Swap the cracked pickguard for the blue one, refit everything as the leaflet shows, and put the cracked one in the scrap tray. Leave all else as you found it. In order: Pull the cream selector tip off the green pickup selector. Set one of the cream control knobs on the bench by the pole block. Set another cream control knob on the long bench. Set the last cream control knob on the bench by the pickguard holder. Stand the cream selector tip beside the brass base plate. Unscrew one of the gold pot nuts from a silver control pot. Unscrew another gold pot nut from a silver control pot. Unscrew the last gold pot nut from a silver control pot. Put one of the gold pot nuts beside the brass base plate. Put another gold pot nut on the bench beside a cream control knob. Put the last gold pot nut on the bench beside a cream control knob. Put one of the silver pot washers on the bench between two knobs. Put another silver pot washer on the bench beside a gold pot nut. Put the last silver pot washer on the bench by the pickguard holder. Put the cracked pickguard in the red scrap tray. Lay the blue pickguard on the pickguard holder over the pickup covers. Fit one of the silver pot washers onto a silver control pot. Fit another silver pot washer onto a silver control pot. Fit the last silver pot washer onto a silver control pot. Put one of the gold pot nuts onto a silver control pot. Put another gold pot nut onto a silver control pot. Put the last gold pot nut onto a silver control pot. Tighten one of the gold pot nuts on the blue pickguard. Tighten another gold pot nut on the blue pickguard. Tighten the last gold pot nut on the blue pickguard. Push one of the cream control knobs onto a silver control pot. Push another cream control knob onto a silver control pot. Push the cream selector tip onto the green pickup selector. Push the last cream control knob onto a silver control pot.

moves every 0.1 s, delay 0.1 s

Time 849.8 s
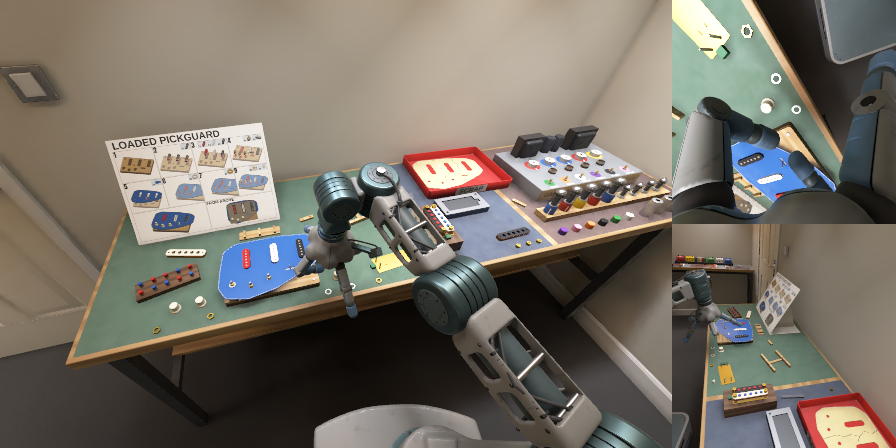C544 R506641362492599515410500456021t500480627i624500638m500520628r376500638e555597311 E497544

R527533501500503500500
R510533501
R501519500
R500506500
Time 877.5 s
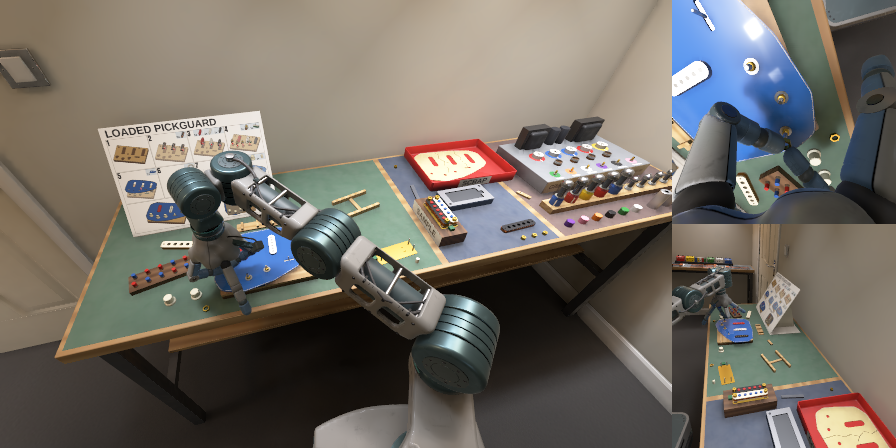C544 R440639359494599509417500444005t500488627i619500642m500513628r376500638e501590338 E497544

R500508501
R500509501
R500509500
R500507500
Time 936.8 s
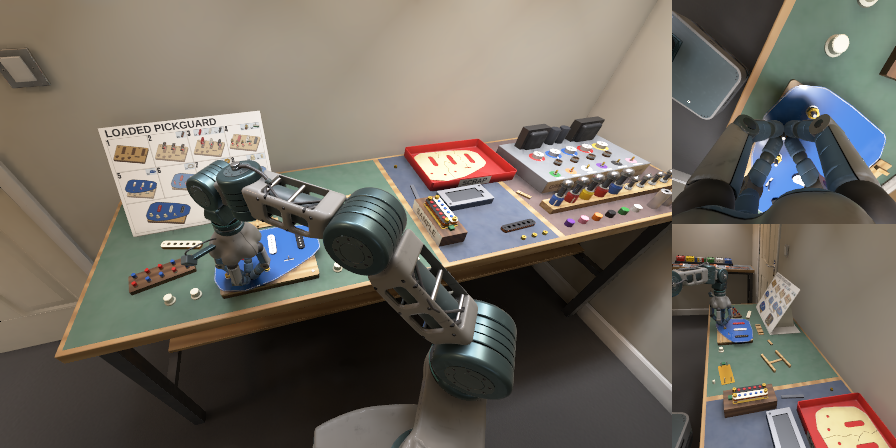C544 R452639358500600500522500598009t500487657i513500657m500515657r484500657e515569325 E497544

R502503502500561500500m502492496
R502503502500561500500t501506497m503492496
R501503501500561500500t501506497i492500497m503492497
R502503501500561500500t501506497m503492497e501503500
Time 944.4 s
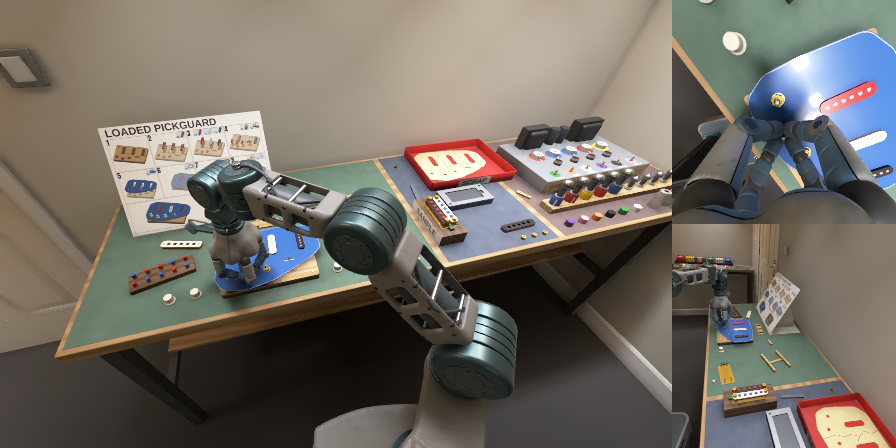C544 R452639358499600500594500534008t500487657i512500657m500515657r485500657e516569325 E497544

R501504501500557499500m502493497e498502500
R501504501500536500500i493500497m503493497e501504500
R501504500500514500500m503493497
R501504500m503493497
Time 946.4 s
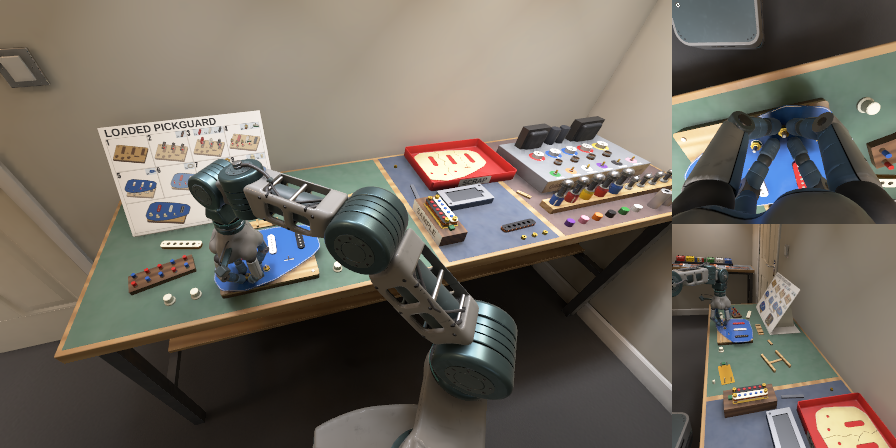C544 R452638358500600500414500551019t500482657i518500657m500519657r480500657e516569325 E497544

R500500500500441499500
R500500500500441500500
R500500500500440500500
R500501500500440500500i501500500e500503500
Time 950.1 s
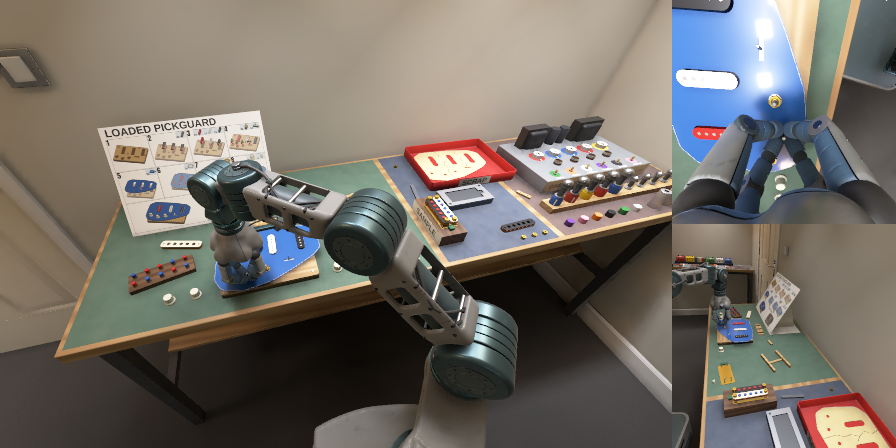C544 R452638358500600500436500423008t500487657i512500657m500514657r486500657e516569325 E497544

R500504502500560500500e499505501
R500505502500561500500
R500505501500561500500m501492496r506500497
R500505502499561500500
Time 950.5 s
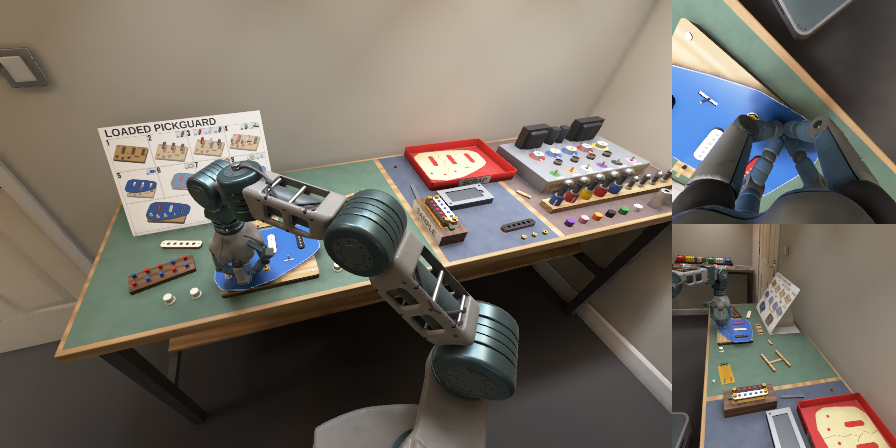C544 R452638358500600500400500501007t500487657i513500657m500513657r487500657e516569325 E497544

R500505502499561500500m501492496
R501505502500561500500m501493497e499502501
R501505501500561500500m502495498r505500498e501504500
R501505501500561500500m502496498
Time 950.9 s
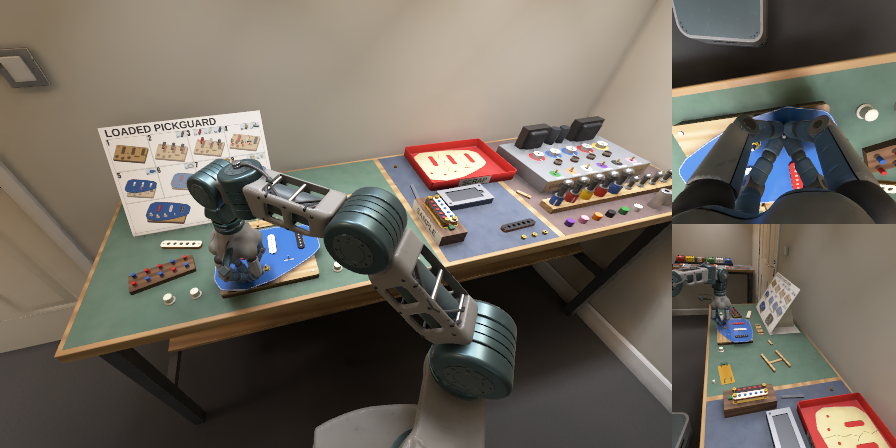C544 R452638358500600500438500579004t500488656i512500656m500511655r488500657e516570325 E497544

R501506501500561499500m502496498
R501506502499561499500i494500497r505500497
R501506501500561500500t500503499i493500497m500494498r507500497
R501506501500561500500
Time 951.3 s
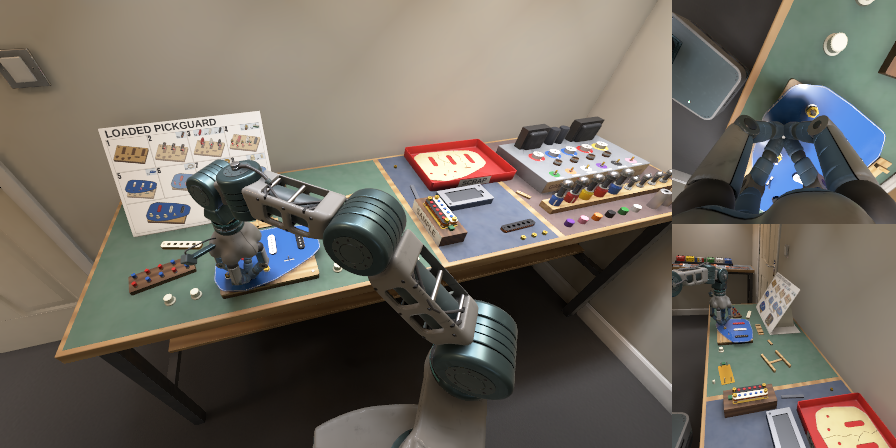C544 R452638358500600500523500597003t500488656i510500656m500510655r489500656e516569325 E497544

R501506501500561500500e499503501
R501506501500561500500e500505500
R500506501500561500500
R500506501500560500500t500504498i497500499
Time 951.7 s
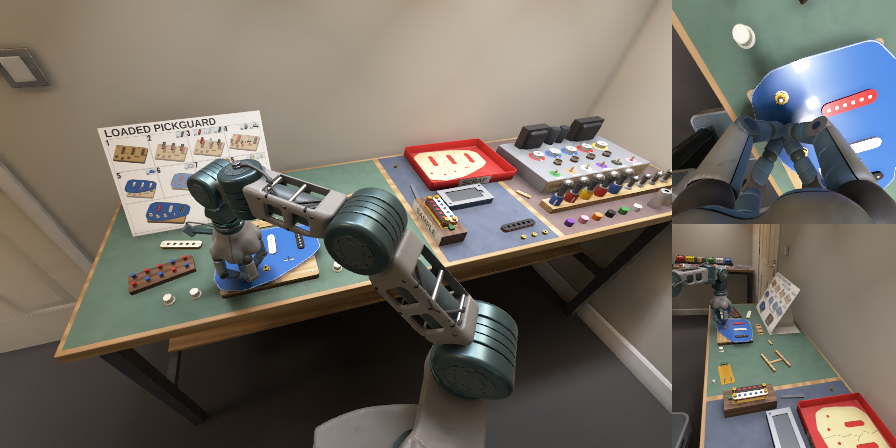C544 R452638358500600500590500543002t500488656i508500655m500509656r489500656e516569325 E497544

R500506501500556500500
R500506501500536499500i496500498
R500506501499514499500
hold
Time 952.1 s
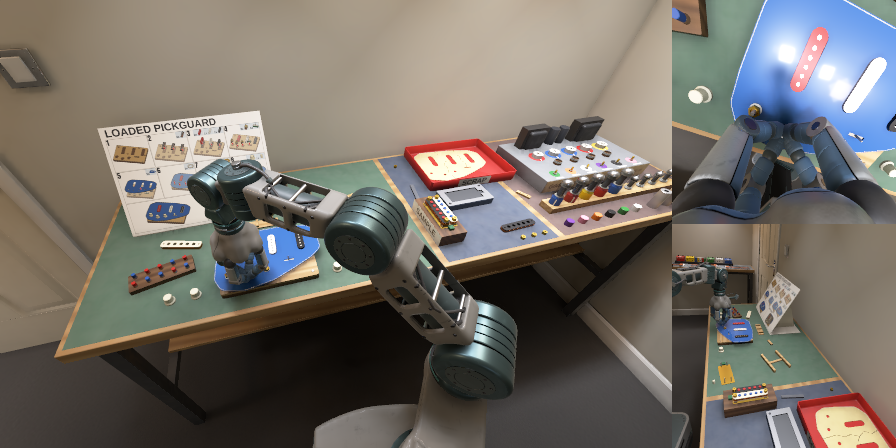C544 R452638358500600500598500481002t500488656i508500655m500510656r490500656e516569325 E497544

R500506502500502500500
hold
hold
R500504502500476500500t500503499i496500498m500495497r504500498
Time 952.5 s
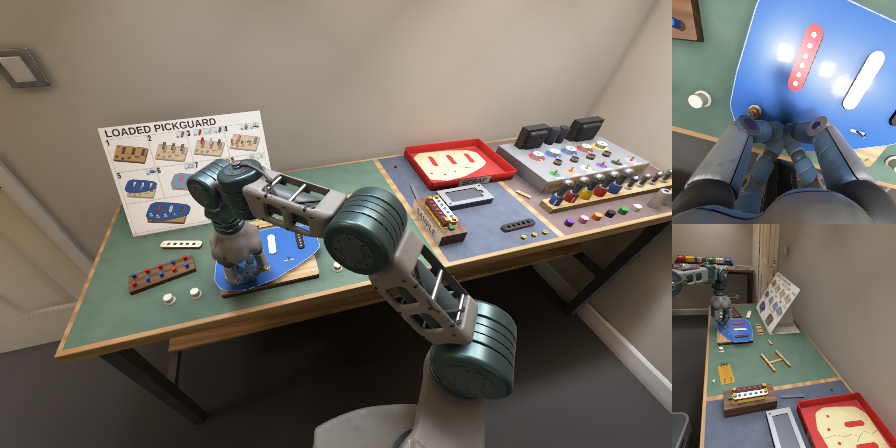C544 R452638358500600500598500480003t500489656i509500655m500511657r490500656e516569325 E497544

R500503502500451500500t500501499i499500499m500498499r501500499
R500503501500442500500t500499500i501500500m500502501r499500500e499502501
R500503501500441500500t500497500i503500500m500505501r498500500
R500503501500440500500t500495500i505500500m500507501r496500500
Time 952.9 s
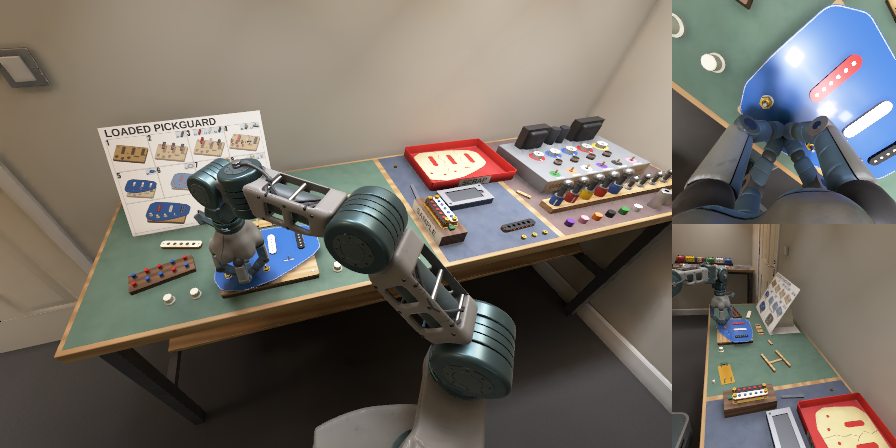C544 R452638358500600500589500546004t500488656i510500656m500511656r488500656e516569325 E497544

R500503500500440500500t500492501i508500501m500509501r493500500
R501502500500441500500t500492501i507500501r492500500e500504501
R500500500500441500500t500496501i507500502r493500501
R500500500500441500500i503500501m500503501r497500501
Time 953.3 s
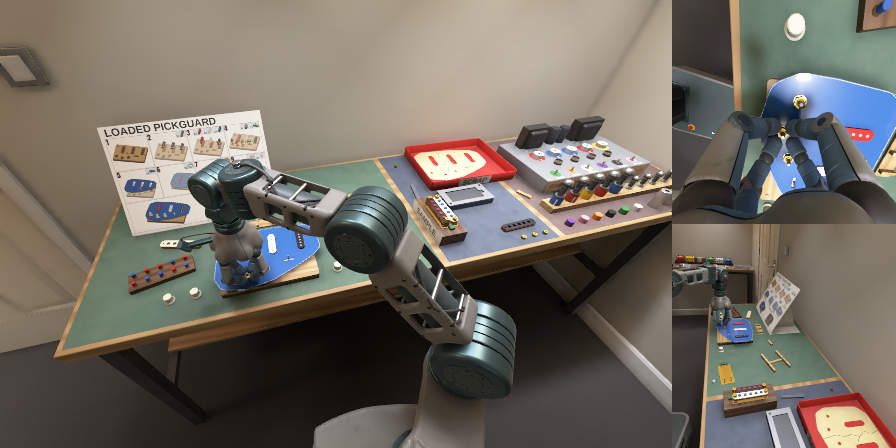C544 R452638358500600500519500598020t500479657i518500656m500519657r481500657e516570325 E497544

R500501500500440500500r500500501
R500501500500440500500t500501500
R500501501500441500500t500502499i497500499m500497499r503500499
R500501500500441500500t500505498i492500497m500492497r507500497
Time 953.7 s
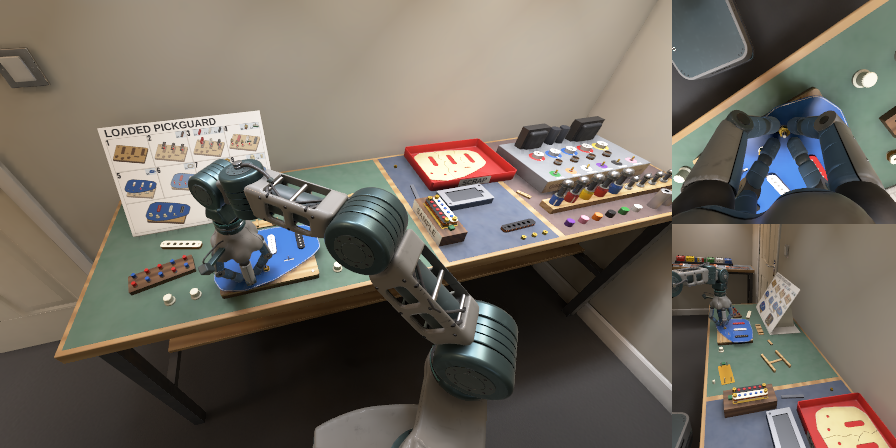C544 R452638358500600500435500576021t500480657i520500657m500520657r480500657e516569325 E497544

R500501500500441500500t500506497i491500496m500491496r508500496e500502500
R500500500500441500500t500499501i503500501m500503501r498500501
R500500500500441500500
R500500501500441500500i507500503m500508503
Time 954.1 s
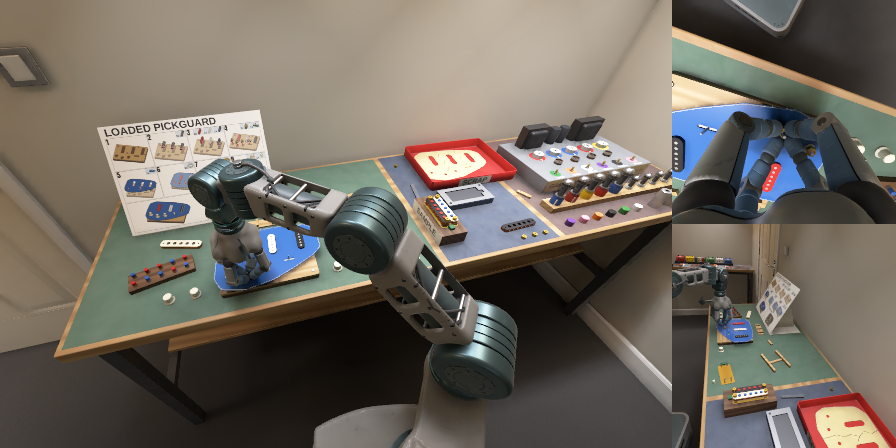C544 R452638358500600500400500498013t500483656i516500656m500515656r484500655e516569325 E497544

R500500500501441500500t500498501m500503502
R500500500501441500500i501500501m500501501e500503498
R500501500500440500500
R500501500500440500500
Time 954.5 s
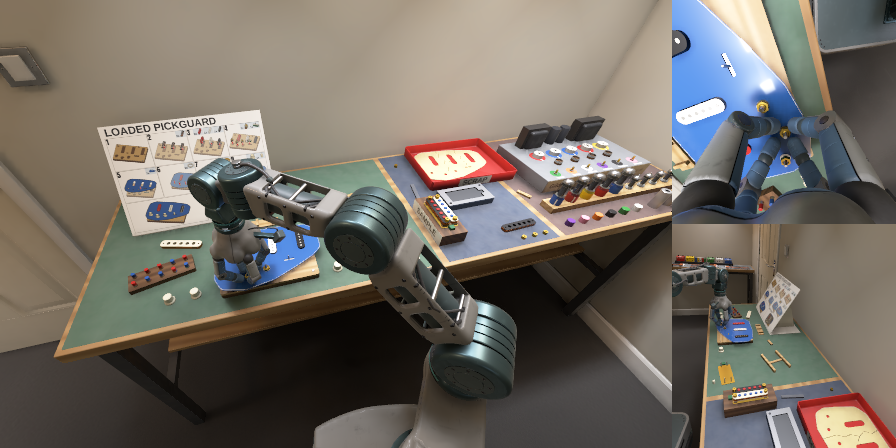C544 R452638359500600500439500421021t500480657i521500658m500520658r480500657e516570325 E497544

R500501500500441500500
R500501500500441500500m500501500
R500501500500441500500
R500503500500441500500i501500500e501503499
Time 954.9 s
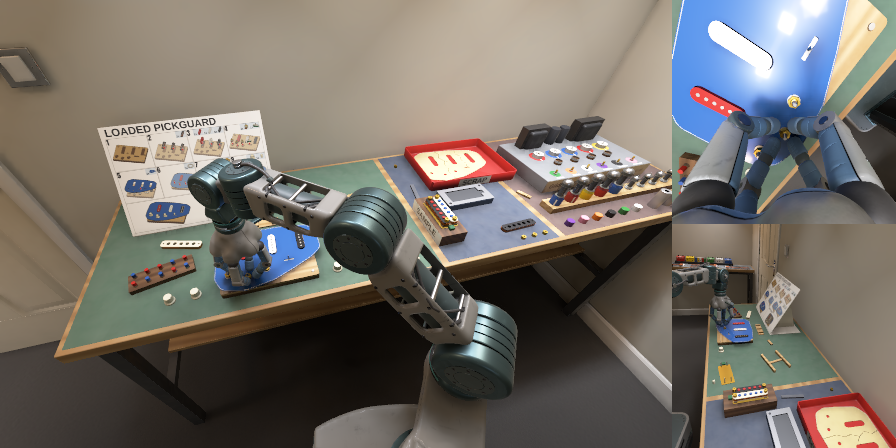C544 R452638359500600500523499403021t500480657i520500658m500520658r480500657e516569325 E497544

R500505500500444500500
R500505500500465500500
R500504500500488500500
R500504500500498500500
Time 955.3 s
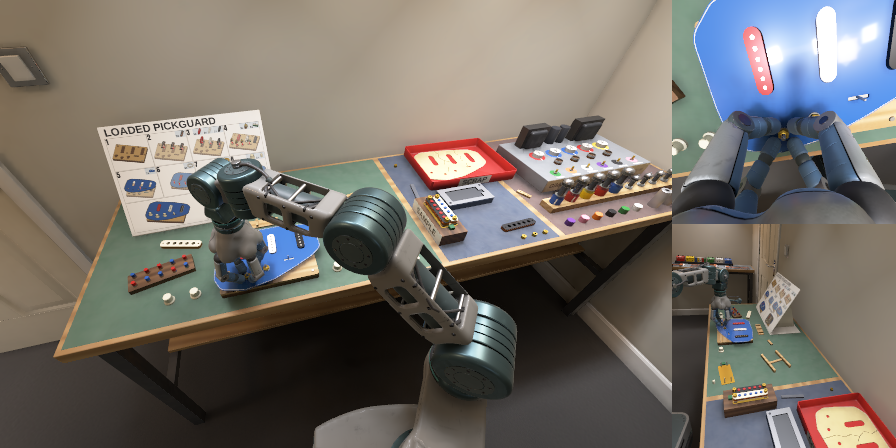C544 R452638359500600500577500436019t500481657i519500657m500519657r481500657e516569325 E497544

hold
Rt500498501
Rt500504501i497500501m500496501r504500501
Ri496500500
Rt500505500m500495500r505500500
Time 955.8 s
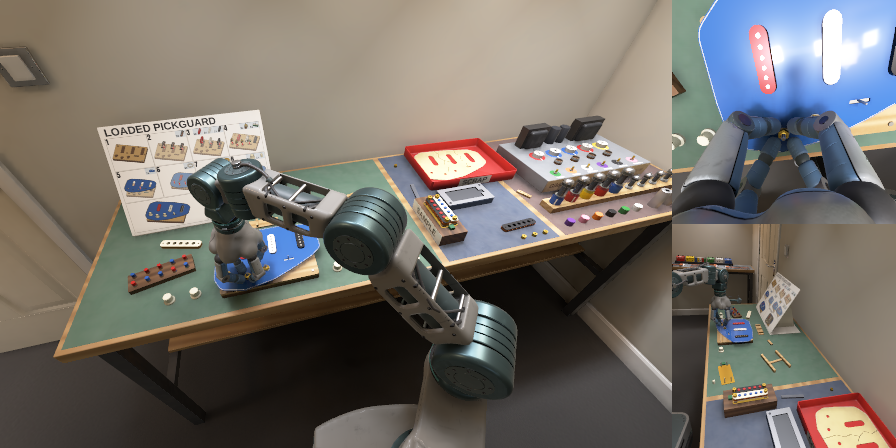C544 R452638359500600500577500437017t500482658i519500658m500518658r482500658e516569325 E497544

Rt500501500i495500500m500494500r506500500
Ri495500500m500499499r501500499
hold
Ri495500500
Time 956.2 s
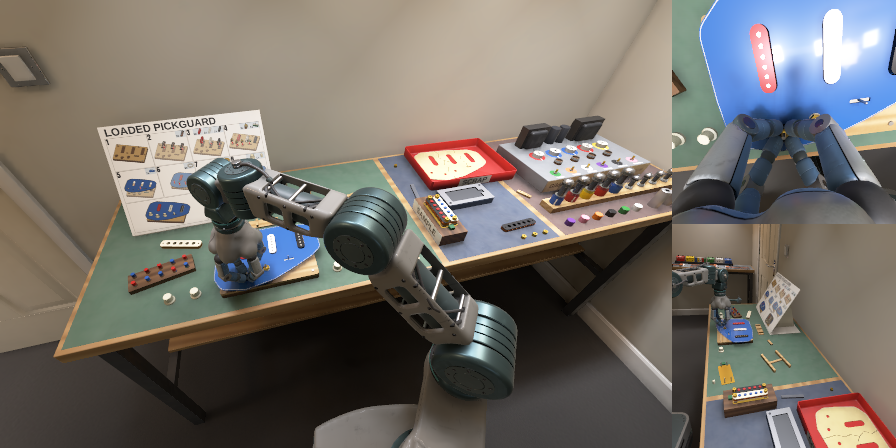C544 R452638359500600500578500437012t500485658i513500658m500515658r485500658e516569325 E497544

Rt500503499i496500498m500494498r506500498
R500505500t500506497i493500496m500490496r511500496
Rm500490496
R500505500500505500500t500504498
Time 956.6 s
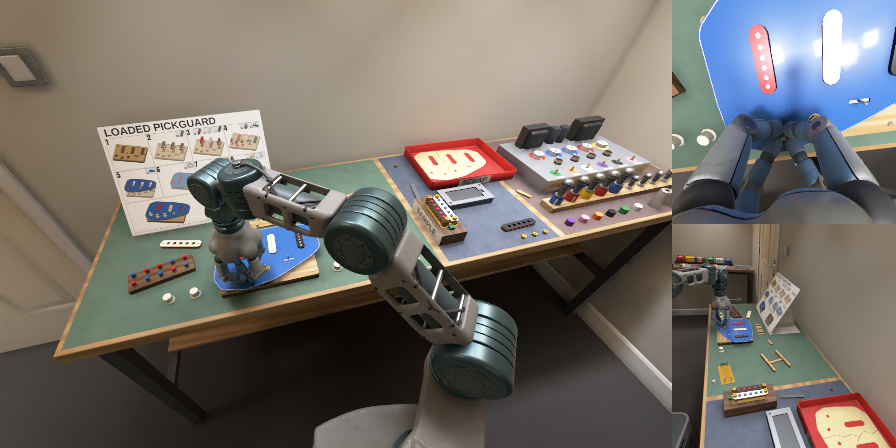C544 R452638359500600500578500437008t500487657i512500657m500514657r485500657e516569325 E497544

R500505501500525500500
R500505501500545500500
R500505501500555499500e499504500
R500505501500558499500
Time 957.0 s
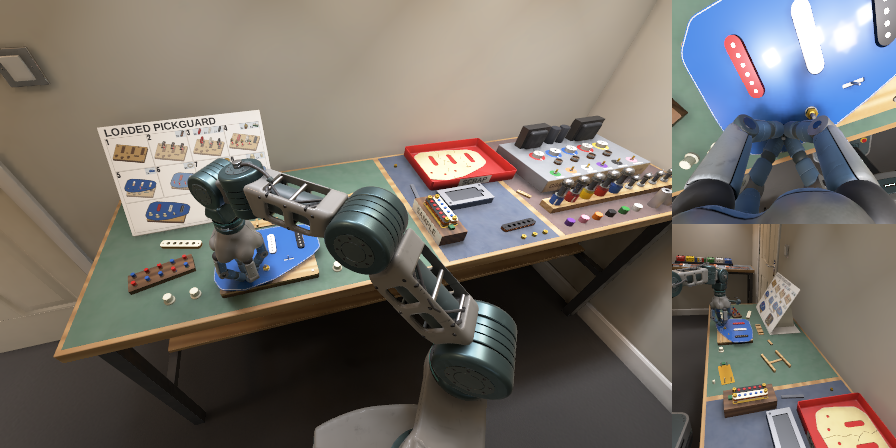C544 R452638358500600500543500410007t500487656i512500657m500514657r486500657e516569325 E497544

R500505501500559500500
R500505501500558500500
R500505501500558500500
R500505502500558500500e499504501
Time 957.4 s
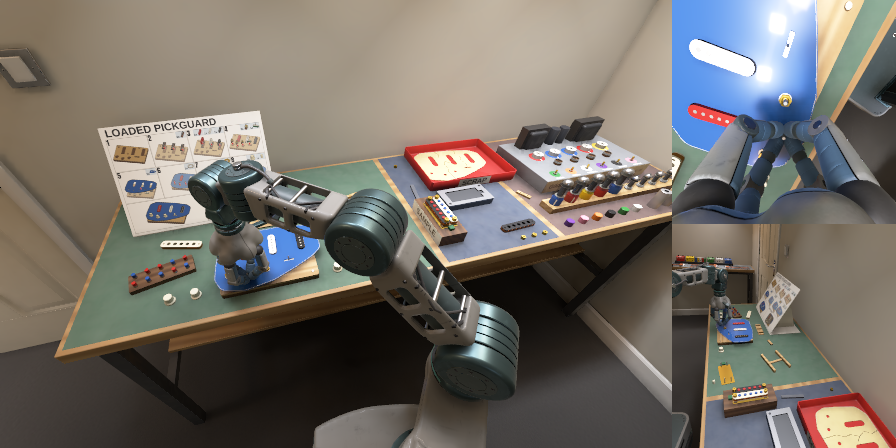C544 R452639358500600500461500408007t500488656i512500657m500514657r486500657e516569325 E497544

R500505502500558500500
R500505502499559500500
R500505502499559499500
R500505501500558499500t500502499m501493497r506500497
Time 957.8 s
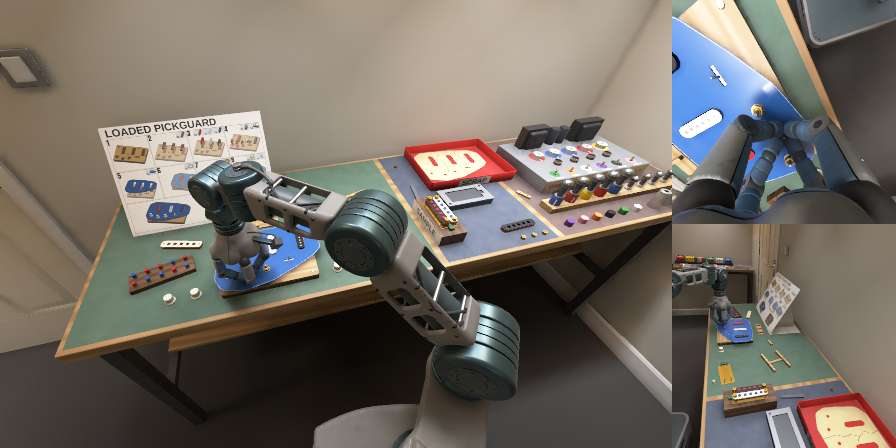C544 R452639358500600500405500470005t500488656i513500657m500512656r487500657e516570325 E497544

R500505501500558500500m502494497e501504500
R500505501500558500500m502495498
R501505501500558500500m502496498
R500505502500558500500i493500497m502496499r503500499
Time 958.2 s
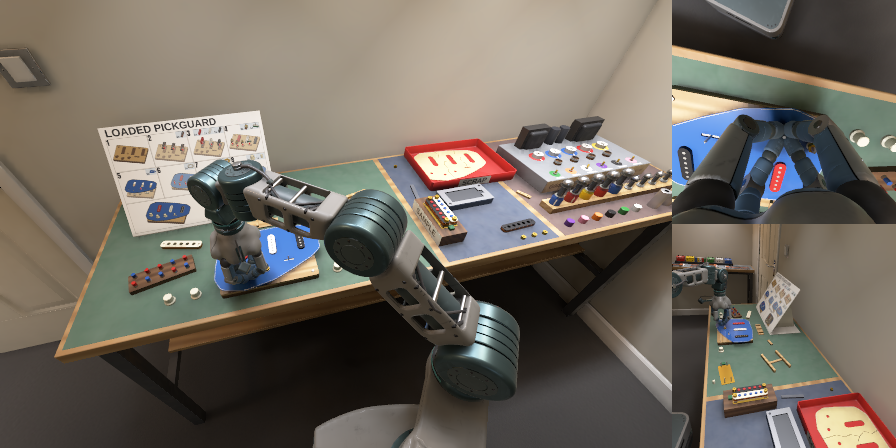C544 R452638358500600500414500551003t500488656i511500656m500511656r489500656e516570325 E497544

R501506501499558500500m502497499
R501506501499558500500t500503499m502496498r504500498
R501506501500558499500t501504498i495499497m502494497r505499497e498502500
R501506501500558499500t501505498i494499497m502493496r506499497e498504500
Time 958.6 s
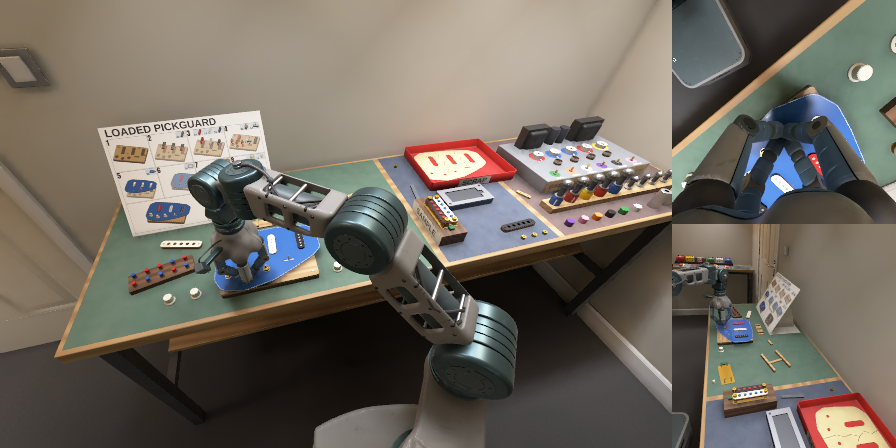C544 R452638358499600500482500598003t500488656i509500655m500510656r490500656e516569325 E497544

R500506501500558500500t501505497i493499496m502493496r507499497e500505500
R501506501500558500500t500504498m500492496r509500496
R500507501500554500500
R500507500500549500500
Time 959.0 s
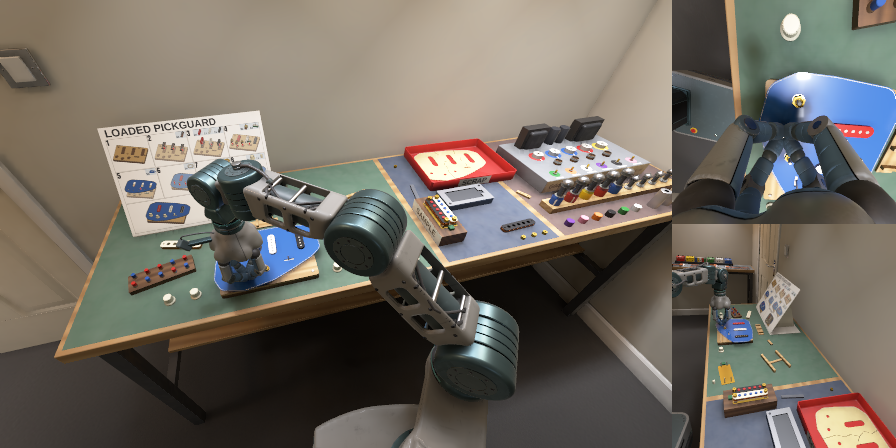C544 R452638359500600500561500579001t500489655i509500655m500509655r489500656e516570325 E497544

R500508500500545500500
R500509500499541499500
R500509501499537499500
R499509501500534500500
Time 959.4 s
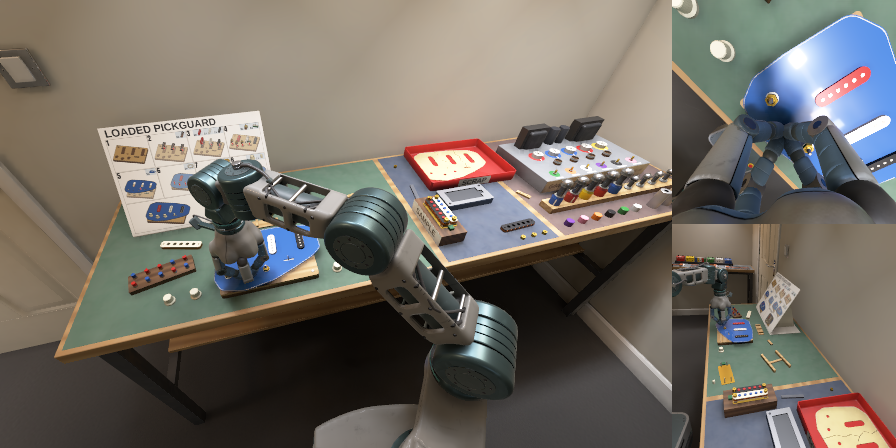C544 R452638358500600500596500528001t500489656i510500655m500509655r491500655e515569326 E497544

R499509501500534500500
R499509502500532499500e499506500
R499509501500520499500
R499509501500508500500
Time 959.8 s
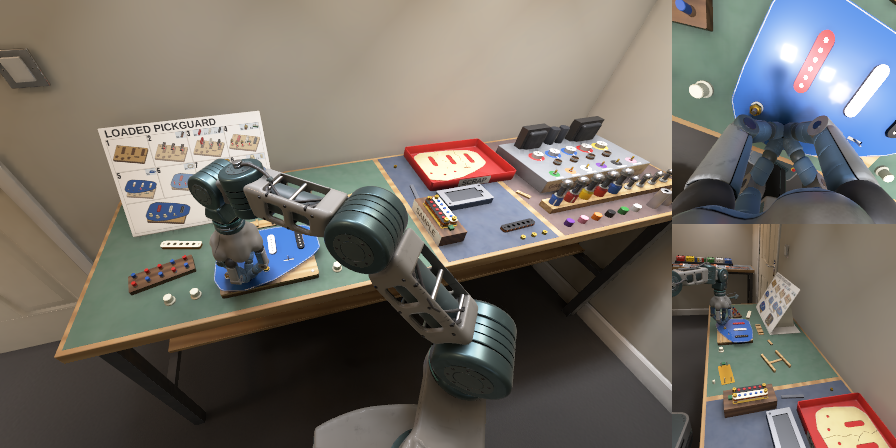C544 R452638359500600500599500483001t500489655i509500655m500509655r489500656e516570325 E497544

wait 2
R499508501t500504498i494500497m500495497r507500496
R499507501t500501500i498500499m500498499r502500499
R499505501t500499500i501500500m500501500r499500500
R499503501t500497500i503500500m500503500r497500500
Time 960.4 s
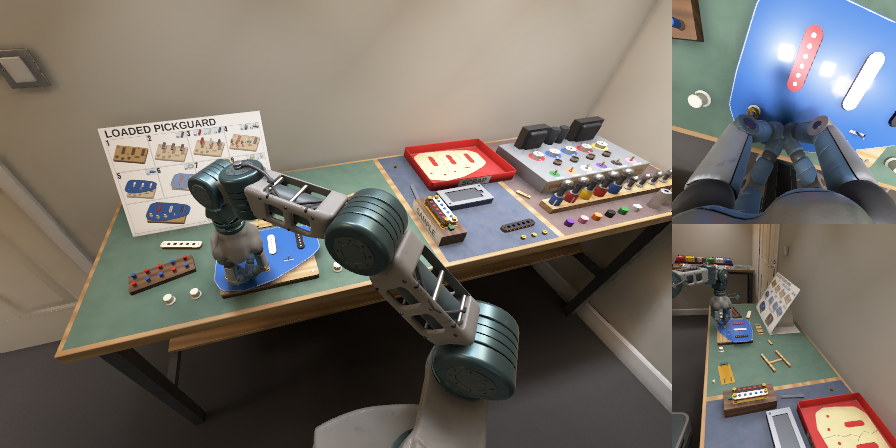C544 R452638358500600500598500480002t500488656i510500655m500509655r488500656e516570325 E497544

R499500501t500495500i506500500m500505500r495500500
R500497501500497500500t500489501i512500501m500513501r489500501
R500493500500478500500t500491501i511500502m500515502r488500501
R500491500500457500500t500494501m500509502r492500501
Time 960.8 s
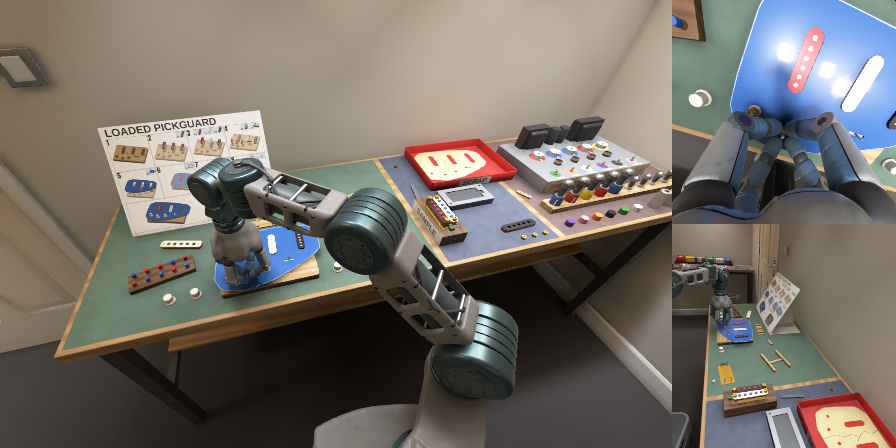C544 R452637358500600500600500494022t500479656i519500656m500520656r479500657e516569325 E497544

R499491500500447500500t500498501r497500501
R498491500500444500500i502500501
R497493500500444500500
R496495500500444500500
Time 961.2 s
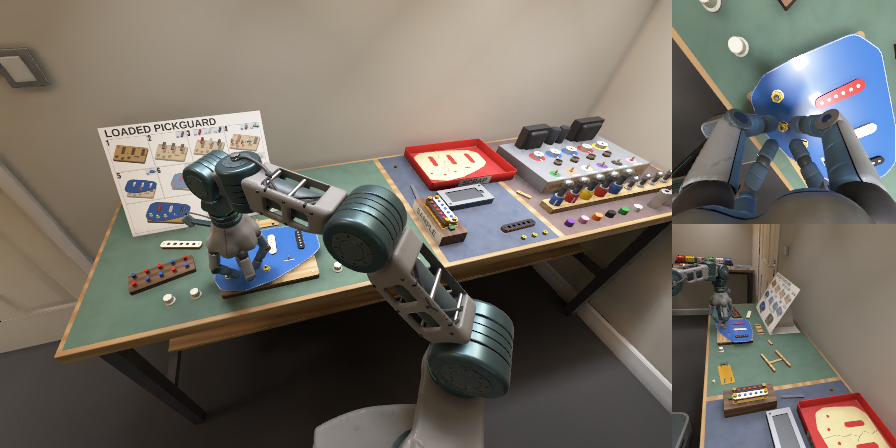C544 R451633359500600500572500569028t500477657i523500657m500524657r476500658e515568325 E497544

R494497501500445500500e495504501
R492499501500445500500e492506502
R492500500500444500500e492506502
R493500500500444500500e494503501
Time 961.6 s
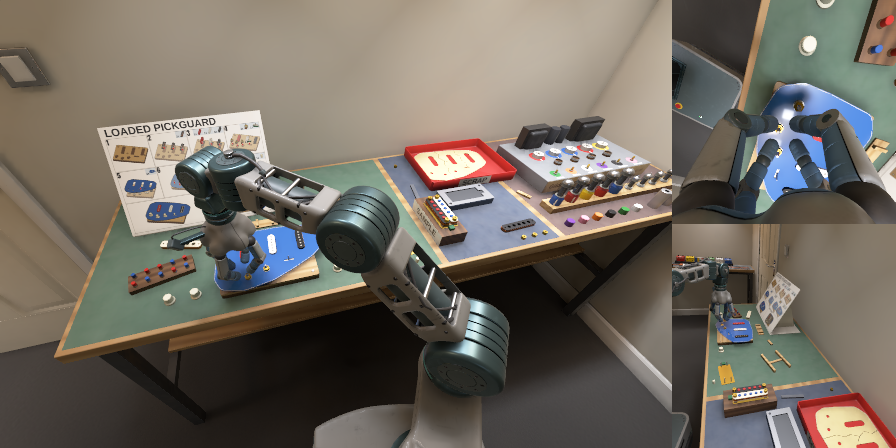C544 R448632359500600500497500600028t500477657i523500657m500524657r476500658e513570326 E497544

R494500501500445500500
R493500501500445500500
R492500500500444500500
R492500501500444500500e491496501
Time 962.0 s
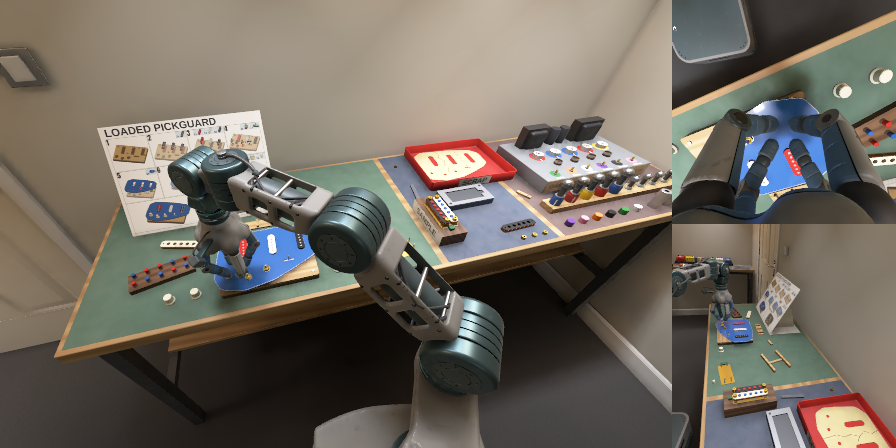C544 R445632359500600500424500565028t500477657i523500657m500524657r476500658e510571327 E497544

R492501500500445500500e491497501
R492501500500445500500
R494501500500445500500
R494502500500445500500
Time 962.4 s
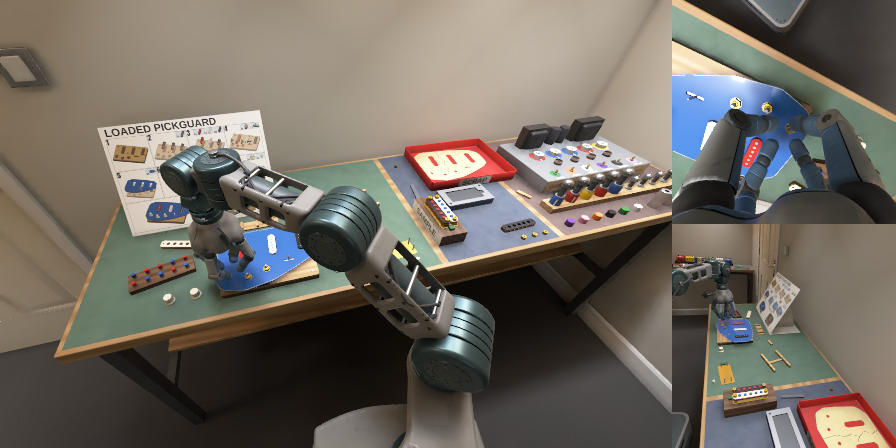C544 R442632359500600500401500487028t500477657i523500657m500524657r476500658e506571327 E497544

R494504501500444500500
R496506501500444500500e496503500
R497507500500445500500
R499507499500445500500
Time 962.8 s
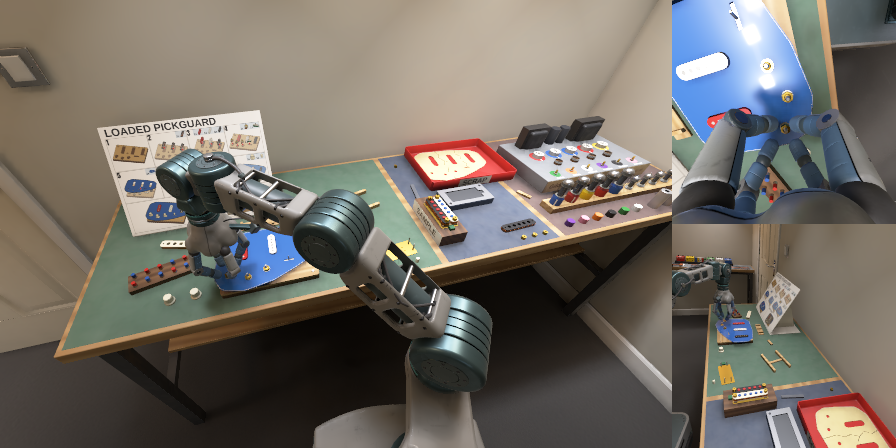C544 R440635360501600500443500418028t500477657i523500657m500524657r476500658e504572328 E497544

R499507500500444501500
R500508500500444501500
R501508500500445500500
R500507500500445500500
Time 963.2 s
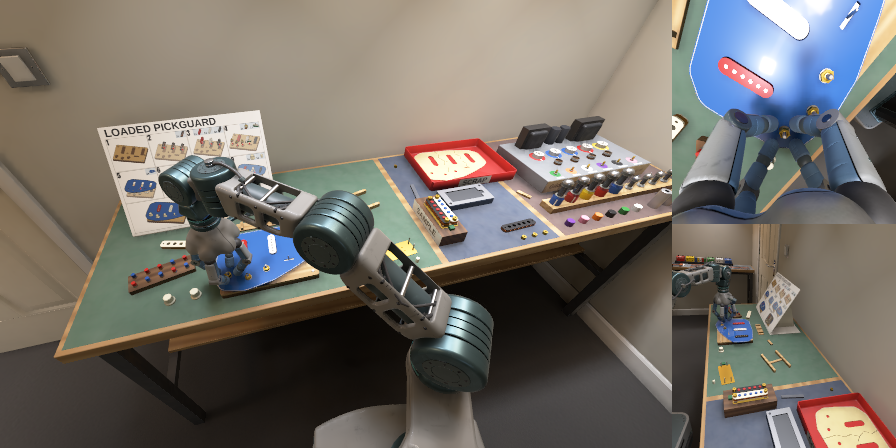C544 R440638359500600500523500403028t500477657i523500657m500524657r476500658e505573328 E497544

R500504500500444500500
R500503500500448500500
R500503500500468500500
R500503500500488500500
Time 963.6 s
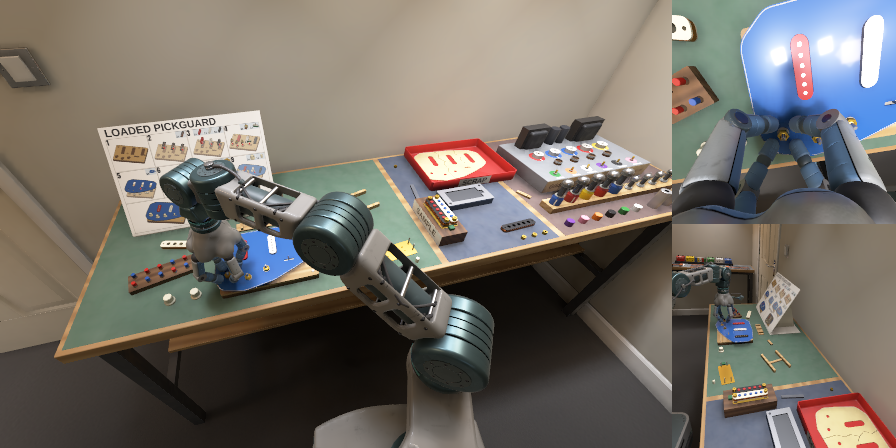C544 R440638360500600500580500440027t500477657i523500657m500523657r477500657e504573328 E497544

Rt500499501i502500501
hold
Rt500504500i496500500m500496500r504500500
Rt500505500
Ri495500500m500496500r505500500
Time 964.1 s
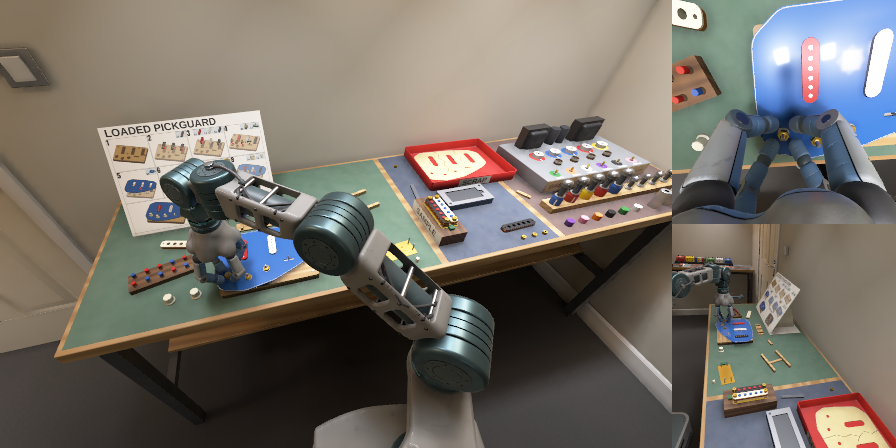C544 R440638360500600500581500441022t500480657i521500657m500521657r479500657e505573328 E497544

Rt500505500i496500500m500496500r504500500
Rt500505500i496500500m500496500r504500500
Ri496500500m500496500r504500500
Rt500505500i496500500m500496500r499500500
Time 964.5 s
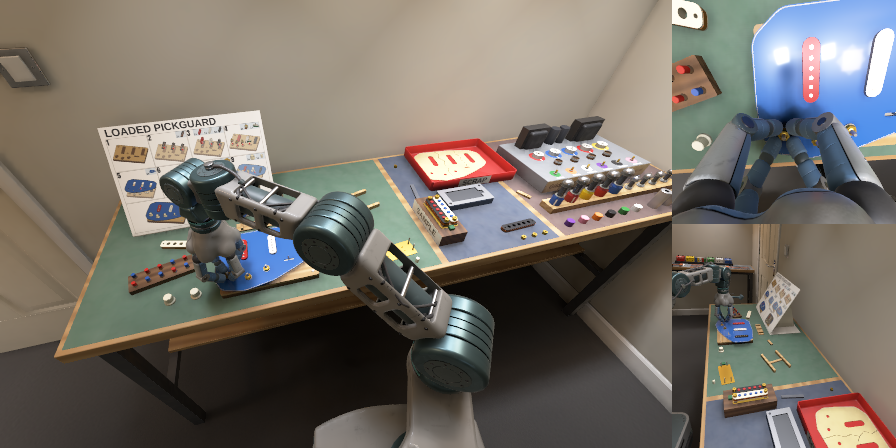C544 R440638360500600500581500442012t500485657i516500657m500517657r483500657e505573328 E497544

Rt500499500i496500500m500501500r499500500
Rt500501499i499500499m500499499r502500499
Rt500504498i495500497m500494497r507500497
R501503499500505499500t500507497i493500496m500490496r511500496
R501503500500524500500i492500496
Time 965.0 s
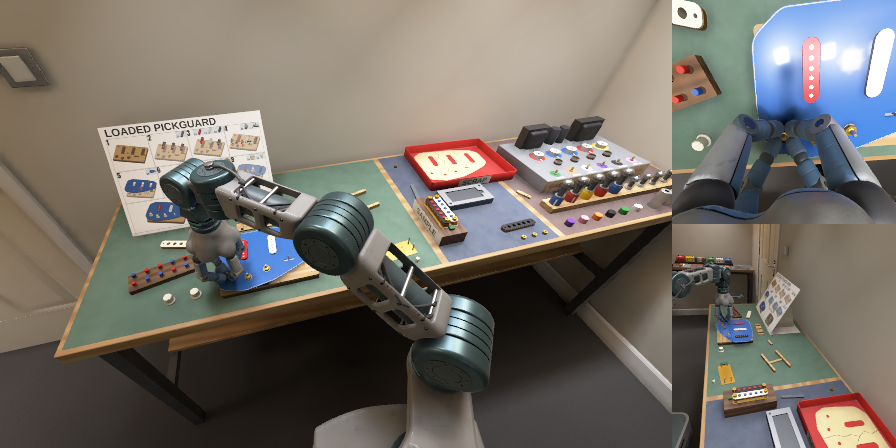C544 R440638360500600500580500440010t500487657i514500657m500516657r484500657e504573328 E497544

R501503500500544500500r508500496e501504500
R501503500500554500500
R500503500499557499500
R500503500499557500500
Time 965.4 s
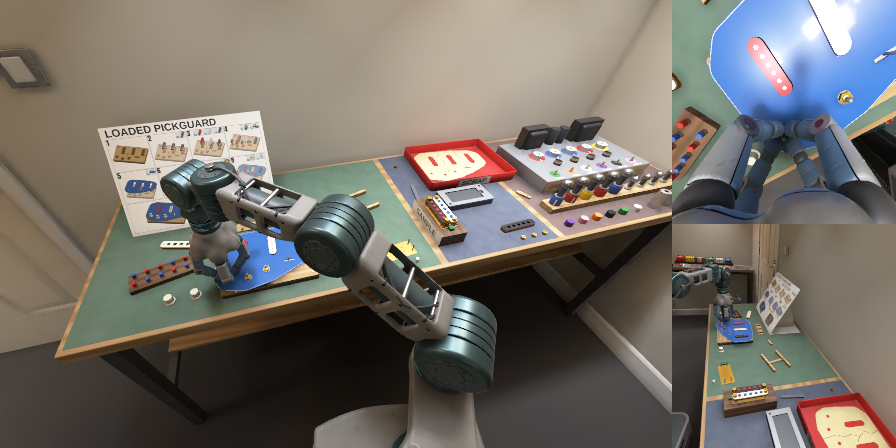C544 R440639360500600500520500402009t500487657i513500656m500515657r484500657e505574328 E497544

R500503500500557500500
R500503500500557500500e499500500
R499503501500557499500
R499503501500557500500
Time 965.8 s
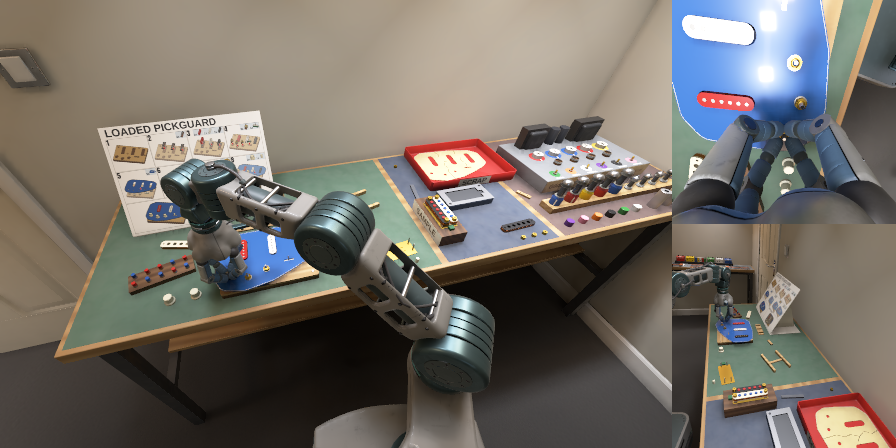C544 R440638359500600500441500419009t500487657i514500657m500516657r485500656e504573328 E497544

R499503501500557500500
R499503501500557500500e498502501
R499503502500557500500
R500503502500557500500
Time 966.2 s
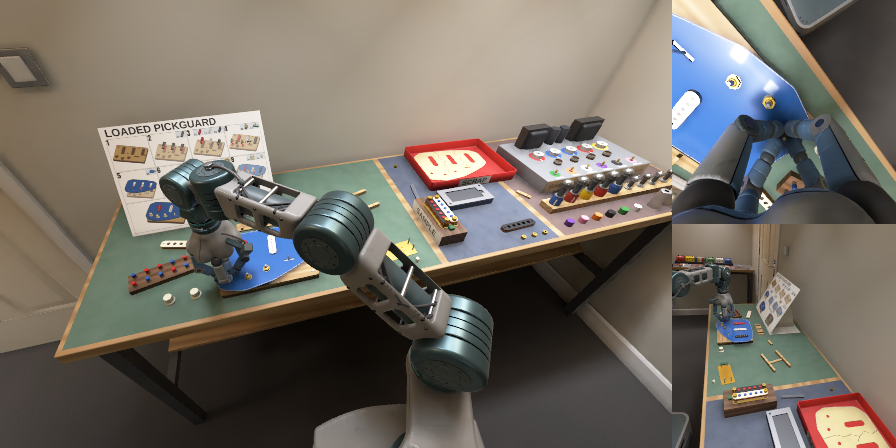C544 R440639359500600500401500490009t500487657i514500657m500515657r485500656e505573328 E497544

R500503502500557500500m501492496r506500498
R500503502500557500500e499501501
R500503503500557500500
R500503503500557500500
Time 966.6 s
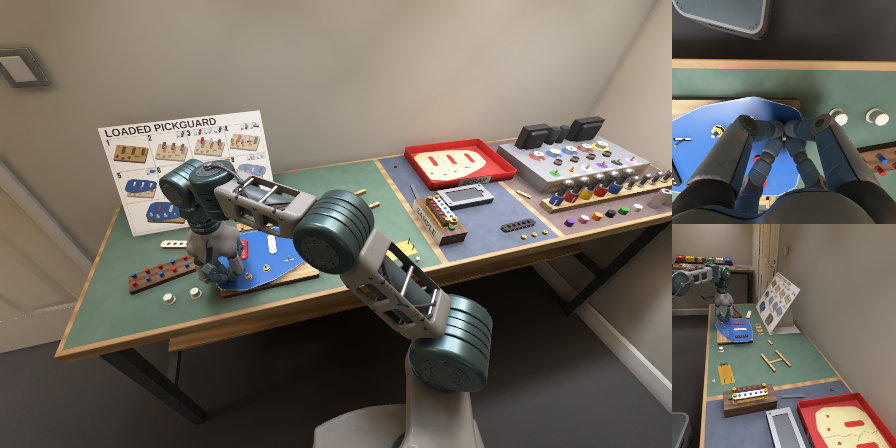C544 R440638359500600500425500566009t500487657i514500657m500515657r485500657e504572328 E497544

R500503503500557500500e501502501
R500503503500557500500m501492496
R501503503500557500500m501492496
R501503503500557500500m502492496
